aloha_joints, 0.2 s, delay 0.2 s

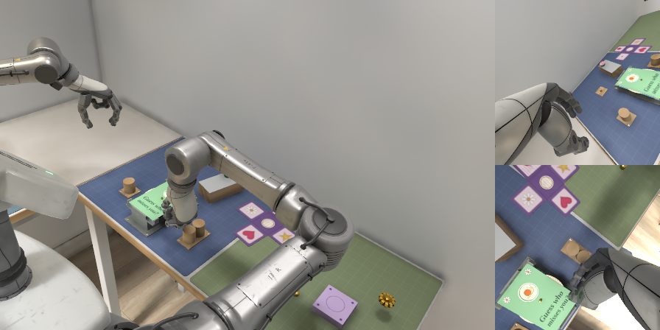R joints 85 35 -63 103 -87 85 4, 494 92 904, 11 77 -63, -11 -62 -77, 9, tips 16 38 135, 26 63 135, 7 63 136, -11 43 70. L joints 102 101 -87 117 107 -56 8, 575 409 1018, 0 0 -100, -88 48 0, 47, tips 13 -19 134, 26 -82 135, 7 -82 135, -11 -44 71. Torso joints 550. Base. Camera -104 -460 1614, 72 40 -57, 52 -85 7
[1.775, 1.767, -1.513, 2.035, 1.871, -0.979, 0.144, 0.45, 0.013, -0.019, 0.134, 0.026, -0.082, 0.135, 0.007, -0.082, 0.135, -0.011, -0.044, 0.071, 1.492, 0.610, -1.106, 1.789, -1.523, 1.477, 0.064, 0.08, 0.016, 0.038, 0.135, 0.026, 0.063, 0.135, 0.007, 0.063, 0.136, -0.011, 0.043, 0.070, 0.550, 0.000, 0.000, 0.000]

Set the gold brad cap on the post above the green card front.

[1.775, 1.766, -1.513, 2.035, 1.870, -0.980, 0.145, 0.45, 0.013, -0.019, 0.134, 0.026, -0.082, 0.135, 0.007, -0.082, 0.135, -0.011, -0.043, 0.071, 1.600, 0.687, -1.064, 1.745, -1.395, 1.657, -0.174, 0.30, 0.015, 0.027, 0.134, 0.025, 0.075, 0.135, 0.007, 0.074, 0.135, -0.010, 0.044, 0.071, 0.550, 0.000, 0.000, 0.000]
